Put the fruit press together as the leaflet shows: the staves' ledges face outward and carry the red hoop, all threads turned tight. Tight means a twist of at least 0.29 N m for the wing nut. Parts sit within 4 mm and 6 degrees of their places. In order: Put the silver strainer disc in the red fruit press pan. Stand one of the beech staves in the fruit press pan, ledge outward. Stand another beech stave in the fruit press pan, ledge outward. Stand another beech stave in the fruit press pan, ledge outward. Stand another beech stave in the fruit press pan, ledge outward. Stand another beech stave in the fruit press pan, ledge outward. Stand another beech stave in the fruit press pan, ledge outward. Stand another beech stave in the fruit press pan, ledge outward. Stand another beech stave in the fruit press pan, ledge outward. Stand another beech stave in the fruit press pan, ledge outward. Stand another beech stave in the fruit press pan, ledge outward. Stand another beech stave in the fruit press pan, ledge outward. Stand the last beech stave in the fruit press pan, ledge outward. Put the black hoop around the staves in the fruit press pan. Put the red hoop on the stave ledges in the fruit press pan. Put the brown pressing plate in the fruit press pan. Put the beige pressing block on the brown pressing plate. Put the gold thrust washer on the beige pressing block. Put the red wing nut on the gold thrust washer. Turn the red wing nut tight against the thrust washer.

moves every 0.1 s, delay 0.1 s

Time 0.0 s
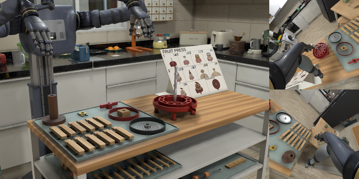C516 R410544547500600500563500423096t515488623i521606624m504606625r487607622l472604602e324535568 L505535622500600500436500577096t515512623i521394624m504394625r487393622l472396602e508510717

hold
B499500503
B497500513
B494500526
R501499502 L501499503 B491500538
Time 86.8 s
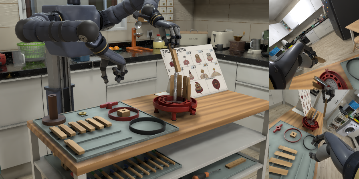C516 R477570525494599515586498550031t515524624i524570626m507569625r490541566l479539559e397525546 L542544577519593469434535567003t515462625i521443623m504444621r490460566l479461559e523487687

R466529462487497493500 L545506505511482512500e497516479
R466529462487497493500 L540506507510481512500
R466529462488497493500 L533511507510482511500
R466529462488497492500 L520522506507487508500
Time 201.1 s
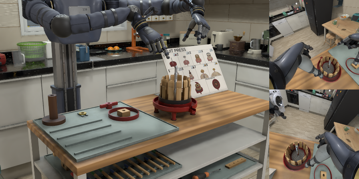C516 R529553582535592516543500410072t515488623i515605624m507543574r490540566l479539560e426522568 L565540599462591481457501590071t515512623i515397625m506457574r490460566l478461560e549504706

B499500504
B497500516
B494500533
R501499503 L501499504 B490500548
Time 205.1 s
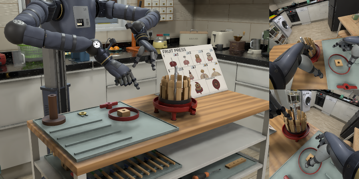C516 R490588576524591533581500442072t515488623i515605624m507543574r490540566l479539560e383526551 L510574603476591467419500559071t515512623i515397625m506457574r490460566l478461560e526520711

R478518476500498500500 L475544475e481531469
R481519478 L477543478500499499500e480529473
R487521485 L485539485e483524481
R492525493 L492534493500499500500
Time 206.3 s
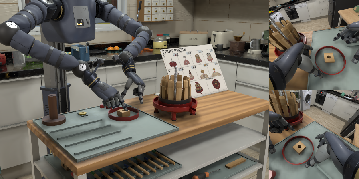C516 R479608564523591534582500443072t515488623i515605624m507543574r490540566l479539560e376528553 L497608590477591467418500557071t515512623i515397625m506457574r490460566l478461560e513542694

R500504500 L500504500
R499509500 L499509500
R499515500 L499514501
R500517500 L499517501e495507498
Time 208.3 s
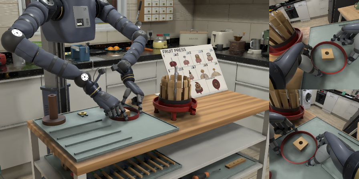C516 R480619566523591534582500443064t514493624i514601625m507543574r490540566l479539560e379535555 L495619588477591467418500557067t514508624i515397624m506457574r490460566l478461560e508547691

R500499501t503521502i501481503m500500497 L499499500t502480503i501521503m500500497
R501496502m500500497r500500497l501501497 L498496499t503481503m500500497r500500497
R502491504m500500497r500500497 L497491498499500500500t504482502m500500497r500500497l501499498
R504482506t506514502m500500497l500500498 L497482496t506484502i503516502m500500497l501500498
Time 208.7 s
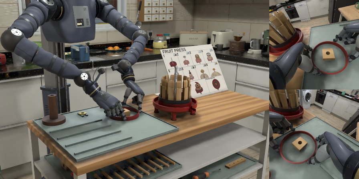C516 R479618565523592533582500443055t511500625i513595627m507543570r490540562l479540556e379535555 L496618589477592467417500556057t511503625i513404626m506456571r490460562l479461557e508547692

R505473507t507514502m500500497r500500497l500500498 L498473496m500500497r500500497l500500498
R509464508 L501462497t507484502m500500497r500500497l500500498e513479500
R513456509t509514502m500500497r500501497l500501498 L505455499e516473501
R516450509 L508449499t509484502m500500497r500499498l500499498e516470503
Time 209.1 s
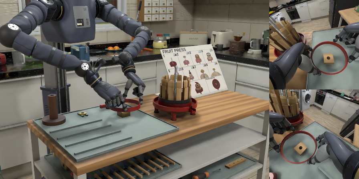C516 R481606565523592532582500443055t510500625i512595626m507543567r490540559l479540554e377530553 L497606589478592467417500556057t510502625i513404626m506456567r490460559l479460554e512542692

R518447510m500500497r500501498l500501498 L510446500e516468505
R519446510 L511445500
R519446510 L512445500i502516502m500499498r500499498l500499499
R523448511t510515502m500501499r500501499l500501499e517487496 L515447501
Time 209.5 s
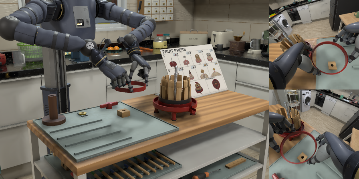C516 R488584567523592532582500443055t510499625i512595626m507543564r490541557l478541552e378523551 L504584590478592467417500556057t510502625i513404626m506456564r490459558l479459552e519529695

R528451512e525488496 L520450502
R536456514e534492497 L529456504t510484502r499498499l500499499
R544462515t511514502m500501500r499501499 L536462506
R549471517 L542470507
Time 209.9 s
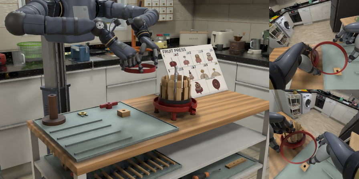C516 R502562570523592533582500443055t510499625i512595626m507544563r490542556l478542551e392517549 L518562593478592467417500556058t510502625i511404626m506455563r490457556l478458551e525515703

R552479518 L545478508e505486513
R554488518 L547487508t511484502e504490512
R555496518 L548496508e503496508
R551505518 L544505507
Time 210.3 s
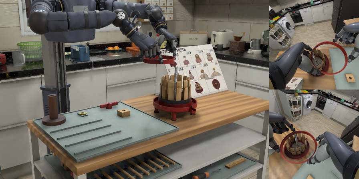C516 R521557574522592533582500443056t510499625i512595626m507545563r490543556l478542551e408517552 L537557597478592467417500556058t510502625i511404626m506455563r490457556l478458551e527510708

R545510516e542503518 L538509506
R534518514 L527517503
R523523511 L516523501
R513526509t512515502i502486502 L505525498
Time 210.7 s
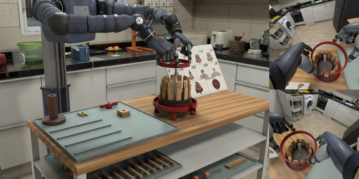C516 R538563578522592533582501443056t511499625i512595626m507545563r490543556l478542551e426519558 L554564601477592467417500556058t510502625i511404626m506455563r490457556l478458551e527513710

R507524507 L499523496
R503520506 L496519495
R502514506 L495514496
R502507507 L495507496
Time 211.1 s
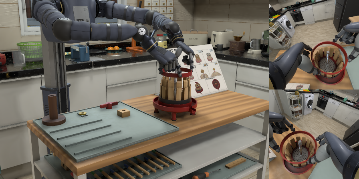C516 R540573578522592533582500443056t511499625i512594626m507545563r490543556l478542551e429525561 L556573602477592467417500556058t511502625i511404626m506455563r490457556l478458551e526519710

Lt512484502
R503499506
hold
hold
hold
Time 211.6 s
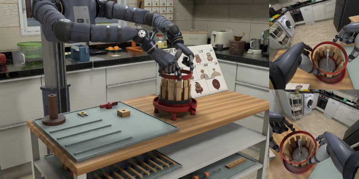C516 R540575578523592533582500443056t511499625i512594626m507545563r490543556l478542551e429526562 L556575602478592467417500556057t511502625i512404626m506455563r490457556l478458551e526520709

R502499507 L495500495
R502501507 L494502496
R501505507501500500500 L494505496499500501500
R501509507 L494508495
R502514507 L494513495
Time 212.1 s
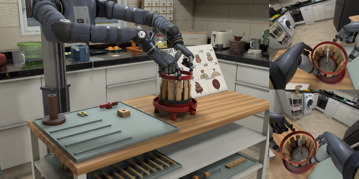C516 R539576578522592533582500443055t511499625i512594626m507545563r490543556l478542551e429526562 L556576602477592467417500556057t511502625i512404626m506455563r490457556l478458551e526521709

R502517507 L495516495
R503514507 L495514495
R503509507 L495509495
R502505507 L494505495
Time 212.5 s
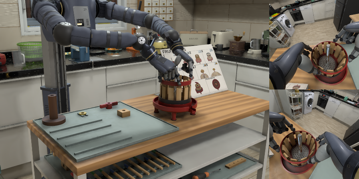C516 R539583578522592533582501443055t511500625i512594626m507545563r490543556l478542551e429529563 L556583602477592467417500556057t511502625i512404626m506455563r490457556l478458551e525524709

R502502507 L494502495
hold
hold
hold
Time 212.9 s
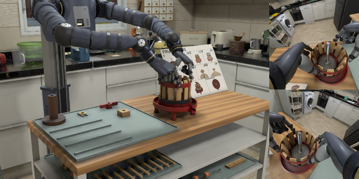C516 R539585578522592533582501443055t511500625i512594626m507545563r490543556l478542551e429530563 L555585602477592467417500556057t511502625i512404626m506455563r490457556l478458551e525526708

R502499506t507507501i501494501 L496498496t505492501i501508501
R501499505t501500500i500499500 L496498497t500499500i500501500
R500499502t500498500i500501500 L498498499t500502500i500498500
R498498499t500498500i500503500e498496498 L500498502t501503500i501497500e502496502
R497496497t501497500i501503500 L502496504t502504500i501497500
R496493495t502495499i502505499m500499503r500499502l500499501 L504493506t502505499i501495499m500501503r500501502l500501501
